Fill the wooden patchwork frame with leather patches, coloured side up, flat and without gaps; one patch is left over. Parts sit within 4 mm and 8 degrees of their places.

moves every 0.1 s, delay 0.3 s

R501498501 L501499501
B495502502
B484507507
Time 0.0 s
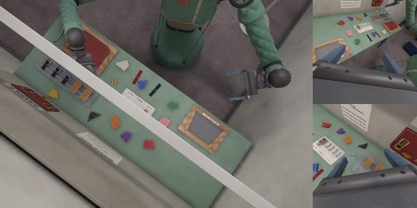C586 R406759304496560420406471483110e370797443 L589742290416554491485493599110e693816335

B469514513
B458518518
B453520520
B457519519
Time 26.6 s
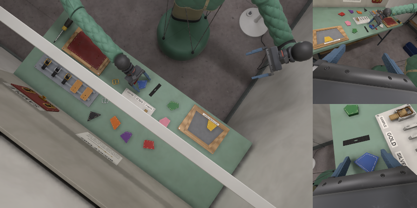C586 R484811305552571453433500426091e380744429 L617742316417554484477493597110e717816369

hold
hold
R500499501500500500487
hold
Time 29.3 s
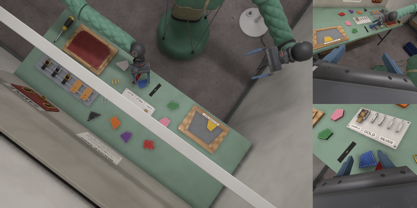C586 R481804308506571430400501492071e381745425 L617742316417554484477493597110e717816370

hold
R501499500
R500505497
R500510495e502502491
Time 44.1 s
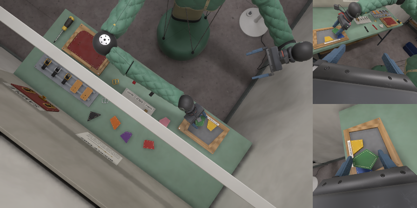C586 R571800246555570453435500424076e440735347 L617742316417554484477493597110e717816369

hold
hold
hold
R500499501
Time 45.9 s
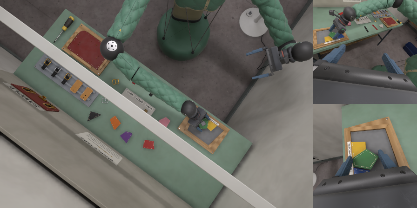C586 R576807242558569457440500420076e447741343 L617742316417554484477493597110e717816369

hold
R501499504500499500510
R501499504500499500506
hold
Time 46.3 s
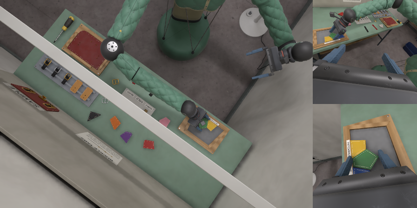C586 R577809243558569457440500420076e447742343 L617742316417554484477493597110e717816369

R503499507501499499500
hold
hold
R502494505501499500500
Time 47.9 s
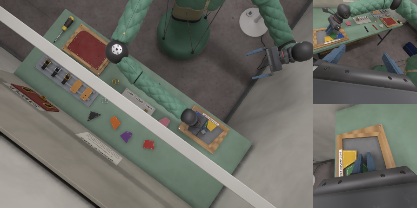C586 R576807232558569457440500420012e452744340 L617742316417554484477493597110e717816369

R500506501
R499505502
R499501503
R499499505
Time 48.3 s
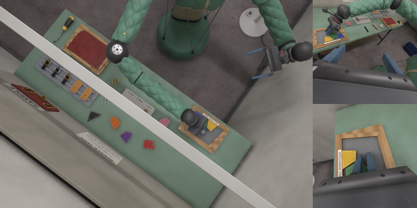C586 R577807231558569457440500420012e453745340 L617742316417554484477493597110e717816369

R499499506
R498499506
R498499505
hold
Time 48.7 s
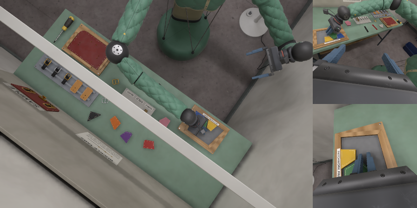C586 R577809232558569457440500420012e452746340 L617742316417554484477493597110e717816369

hold
R498498501
R498495498
R499492498
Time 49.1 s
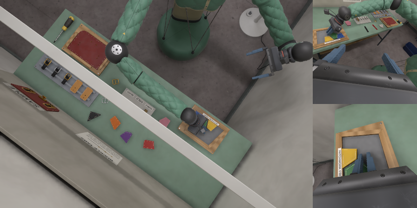C586 R577809233558569456440500420012e452745340 L617742316417554484477493597110e717816369

R500490501500500500540
R498490510500500500540
R496491520500500500540
R495490527500500500540
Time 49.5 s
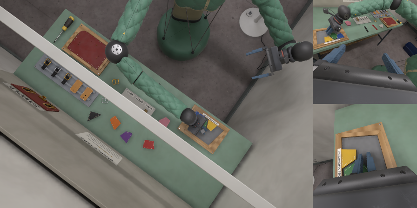C586 R576808232558569457440500420012e452745340 L617742316417554484477493597110e717816369

R495490529500500500540
R496492525500499500532
R497495518e495497503
R499497510e500500500
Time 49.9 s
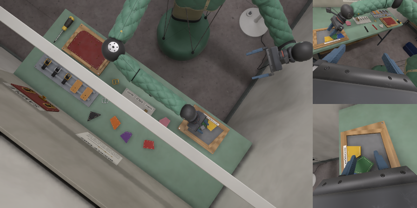C586 R575805239558569457440500420058e447742342 L617742316417554484477493597110e717816369

hold
R499499502
hold
R499498501
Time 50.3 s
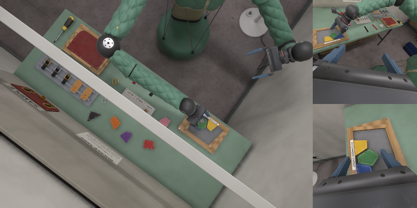C586 R574803246558569457441500420090e443738345 L617742316417554484477493597110e717816369

hold
hold
R499497502
hold
hold
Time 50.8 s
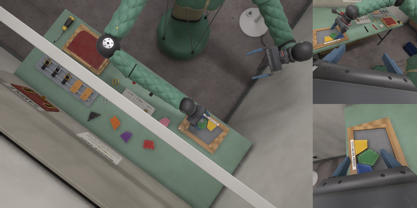C586 R574803246558569457441500419090e443738345 L617742316417554484477493597110e717816370

R500499501
hold
R499499499500501500505
R498498496499502499500
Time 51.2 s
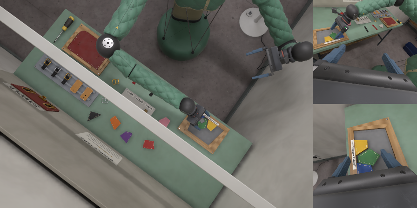C586 R574802246558569457441500419090e443738345 L617742316417554484477493597110e717816370

R498500495499502498500
R499506496
R499507498
hold
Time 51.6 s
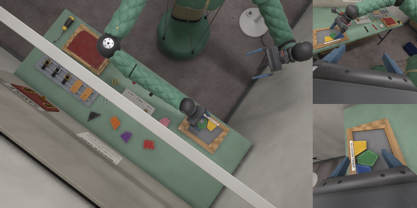C586 R574803245558569456440500420095e443738345 L617742316417554484477493597110e717816370

hold
hold
hold
R502505499499500500494
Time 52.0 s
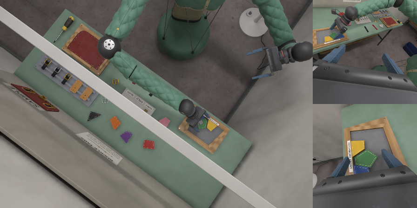C586 R574805244558568455439501421095e444741344 L617742316417554484477493597110e717816370

R504511498
R503510499
R501503500
hold
hold
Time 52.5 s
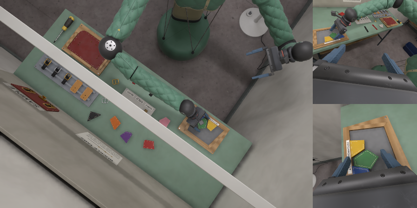C586 R575808243558568455439500421089e445742344 L617742316417554484477493597110e717816370

R500499501500501500495
hold
R499499502500500500486
R499498502
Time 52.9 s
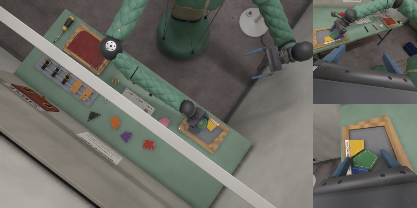C586 R575809243558568455439500421084e445743344 L617742316417554484477493597110e717816370

hold
hold
hold
hold
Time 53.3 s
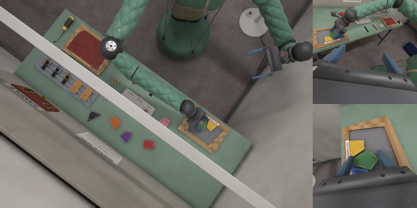C586 R575808242558567455439500421071e445743343 L617742316417554484477493597110e717816370

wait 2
R499494502501503500523
R498488502501506500509
R498486501500510500500e508488496
R498489501500514500500
R500491501500517500500
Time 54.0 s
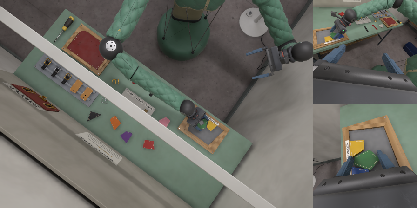C586 R575808242558567454438500422077e445742343 L617742316417554484477493597110e717816370

R499493500500519500500
R498495500500519500500
R497495500500519500500
R497496500500520500500e517508491
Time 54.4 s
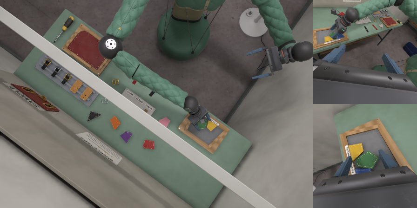C586 R575804242548568444424500435079e446738343 L617742316417554484477493597110e717816369

R498497500499520500500e518505491
R499497501499519500500
R498498501500519500500
R497498501500519500500
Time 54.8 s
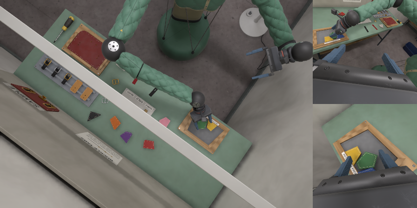C586 R574802242531568433409500459079e450740341 L617742316417554484477493597110e717816369

R497499501500519500500
R497498501500520500500e527503489
R498498501500520501500
R498498501500520501500
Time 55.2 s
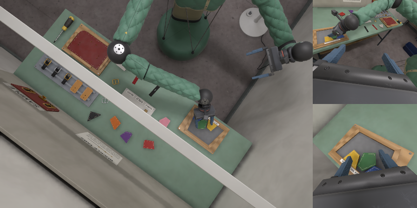C586 R574802242513568428402500482079e456742338 L617742316417554484477493597110e717816369

R498499502500520500500
R498499502500519500500
R498499502500519500500
R498498502499520500500
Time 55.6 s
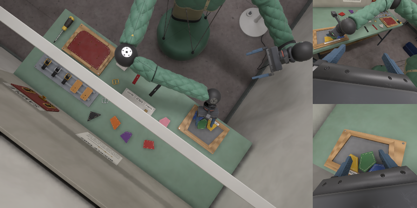C586 R573802242492568427401500511079e466742334 L617742316417554484477493597110e717816369

R497498502499519500500
R498498502500517500500
R498499502500516500500
R499499502500512501500
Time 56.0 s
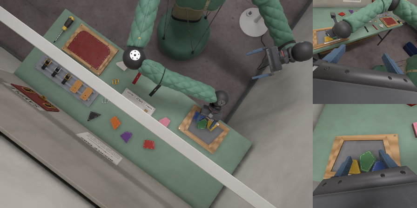C586 R572802242469568433409500542079e475744331 L617742316417554484477493597110e717816369

R499499502500508500500
R499499501500504500500
R498499501
hold
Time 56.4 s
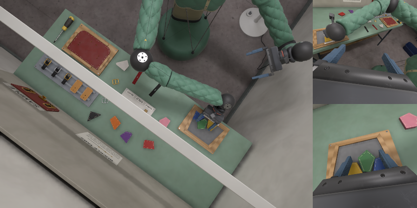C586 R572803242455568441421500561079e484746329 L617742316417554484477493597110e717816369

hold
R497502498500504500497e511503498
R495507496500508500495
R495511496500508500500
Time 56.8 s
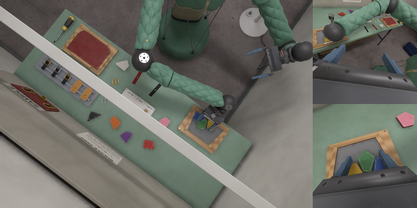C586 R571803242453568443423500564079e485746329 L617742316417554484477493597110e717816369

R495513497500507500500
R496510499
R498504501
hold
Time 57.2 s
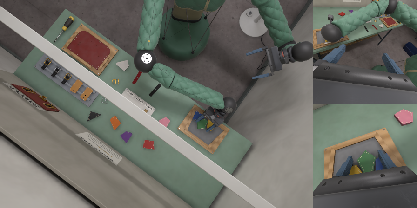C586 R570806241448568447428500570074e488747328 L617742316417554484477493597110e717816368

hold
R500498501500500500495
hold
R499499501
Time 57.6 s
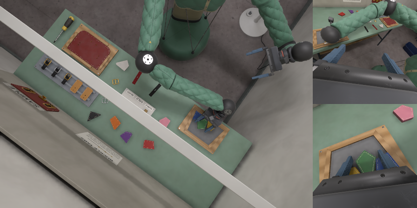C586 R569809240447568449431500572074e489749328 L617742316417554484477493597110e717816368

hold
R499498501499500500486
hold
hold
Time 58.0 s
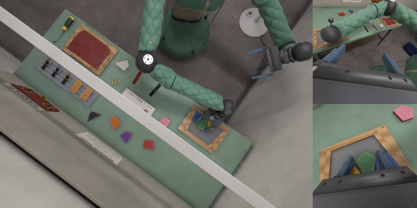C586 R570809240446568449431499572069e489749328 L617742316417554484477493597110e717816368

R499499501
R499499501500500499492
hold
hold
R500492501
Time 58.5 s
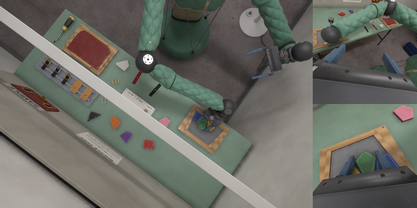C586 R569809240446567449431500572061e489749328 L617742316417554484477493597110e717816368

R500486501500499500500
R501483501500495500500
R501486502500492500500
R501491502500491500500
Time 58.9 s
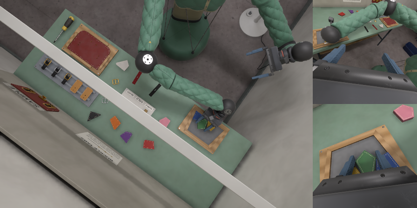C586 R570808240447568449431500572061e489749328 L617742316417554484477493597110e717816368

R502496502500491500500
R503499501500492500500
R503500502500494500500
hold
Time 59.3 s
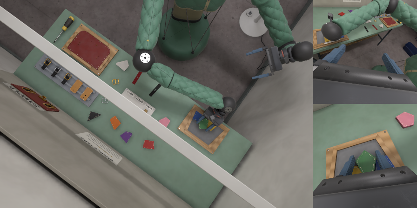C586 R570803240452567444424500565061e485745329 L617742316417554484477493597110e717816368

R500499501
hold
hold
hold
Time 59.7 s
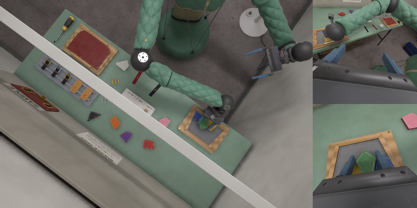C586 R572804241457568440419500558061e483745329 L617742316417554484477493597110e717816368

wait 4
R499502501
R499505502
R499506502
R499505501
R499505501
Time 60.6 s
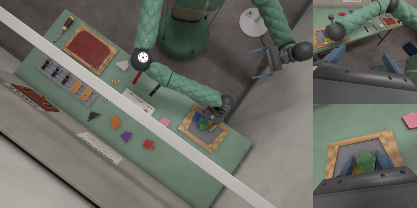C586 R572805240457568440419500559061e483745329 L617742316417554484477493597110e717816368

R499505502
R500503503
R502500504
hold
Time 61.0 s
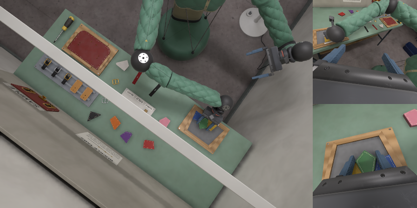C586 R572807241457568440419500558061e483747329 L617742316417554484477493597110e717816368

R500498502500500500510
R499499501500500500506
hold
hold
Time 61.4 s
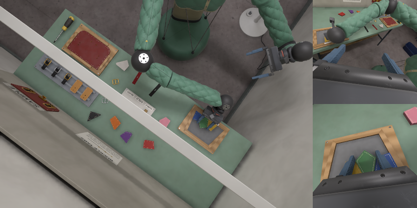C586 R572808241457567440419500558061e484748329 L617742316417554484477493597110e717816368

hold
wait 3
R499489501
R497478501500499500500
R489469502500497500500
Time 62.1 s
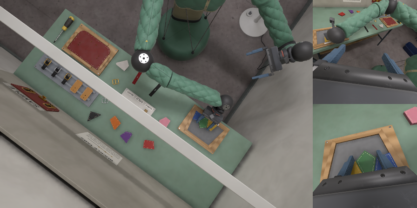C586 R572808241457568440419500558067e484748329 L617742316417554484477493597110e717816368

R479466502500495500500
R464471502500492500500
R453483503500489500500e451491515
R446492502500488500500e444494520
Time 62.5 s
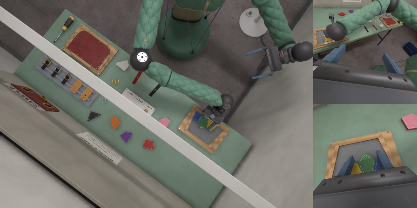C586 R571802242458568440418500557067e481744330 L617742316417554484477493597110e717816368

R446496502500487499500e442498524
R447499503500487500500e445501526
R445498503500486500500e445503529
R447498503500487500500e449505530
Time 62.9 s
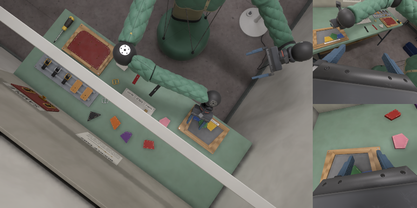C586 R556793242465567435411500546067e460738337 L617742316417554484477493597110e717816368

R446499503500487500500e450504533
R445499503500487500500e454504534
R445499503500487500500e456503536
R446498503499487499500e460504536
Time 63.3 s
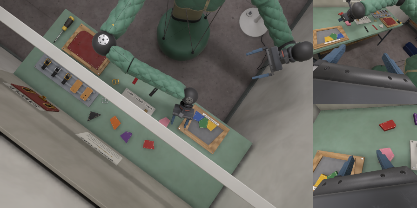C586 R531793243481567429403500526067e436737350 L617742316417554484477493597110e717816368

R447498504500487499500e462505537
R446500504500487500500e466505536
R446499503500486500500e470503535
R446500503500487500500e474501533
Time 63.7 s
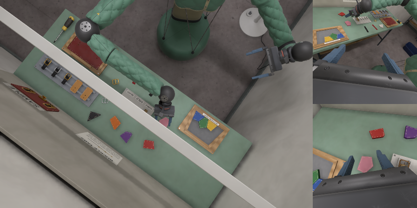C586 R508793244495567426400500507067e416737366 L617742316417554484477493597110e717816368

R446499503500487500500e477499532
R447498504499487500500e480499530
R446498504500487500500e483500527
R446498504500487500500e485502525
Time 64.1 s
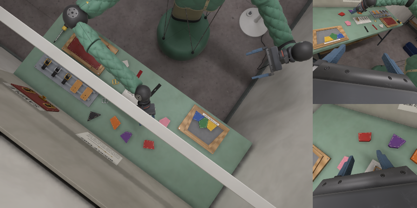C586 R485794245509567427401500488067e401738383 L617742316417554484477493597110e717816369

R447499503500487500500e488506521
R448506504500487500500e491514515
R453512503500488500500e494519510
R462521503500491500500e497522504
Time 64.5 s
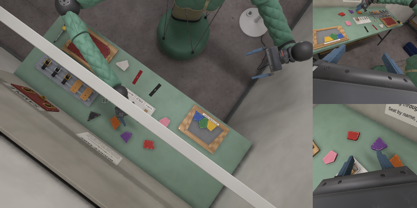C586 R463793247523567429405500469067e392737397 L617742316417554484477493597110e717816368

R472527503500495500500e499520500
R485525502499497500500e502515495
R493519502e503511493
R498509501e503507494
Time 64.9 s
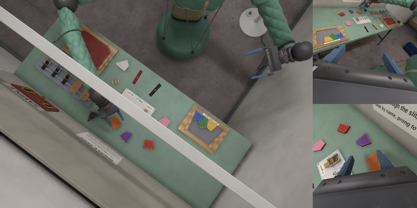C586 R442799248534567434411501454067e388743405 L617742316417554484477493597110e717817368

Re503504494
hold
hold
hold
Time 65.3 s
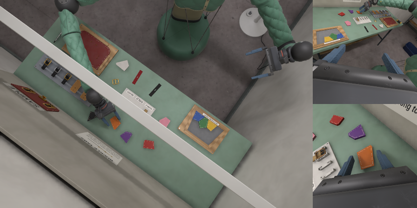C586 R437808248536566435412500452067e388747406 L617742316417554484477493597110e717817368

hold
R502498501
R503498501
hold
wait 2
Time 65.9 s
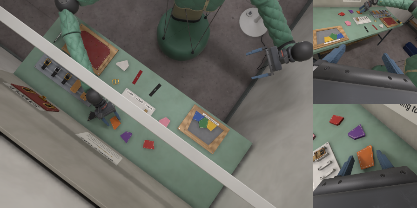C586 R437808248536566435412500452067e388747406 L617742316417554484477493597110e717817368

R502504498
R503509496500499500496
R503509497
R502504499
hold
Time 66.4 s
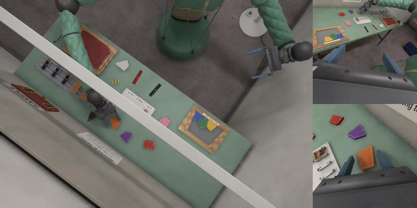C586 R438809247536566435412500452067e388748405 L617742317417554484477493597110e717817368

hold
R501498501500500500494
hold
hold
